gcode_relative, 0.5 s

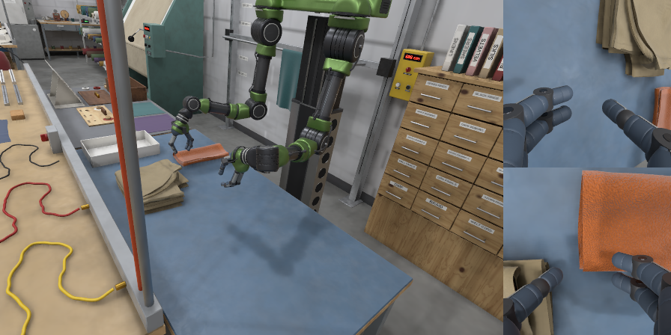R 490 -316 88, -4 -1 -100, -100 -8 4, 50, tips 0 -34 145, 12 33 146, -12 33 146. L 550 148 176, 22 -52 -83, -11 -85 51, 30, tips 0 24 145, 12 -23 146, -12 -23 146. Base. Camera 1103 921 737, -58 -66 -47, -78 63 8

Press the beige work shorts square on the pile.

T1 G91 G1 X-3.5 Y-25.8 Z-4.1 A0.6 B-0.3 C-4.9 S49.8
T2 G91 G1 X3.1 Y0.0 Z4.8 A-0.9 B-0.5 C-0.8 S30.4
